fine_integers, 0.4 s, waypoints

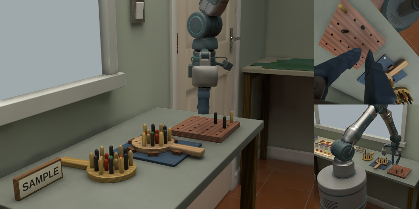R 529 -223 904, 0 1 -100, -29 96 1, 16. Base. Camera 236 839 1200, 37 -90 -25, -93 -38 -2
52876,-22316,90440,-4590,31032,106,1628,0,0,0

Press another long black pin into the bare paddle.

48485,-26215,89178,-3939,31210,53,1628,23,4,0
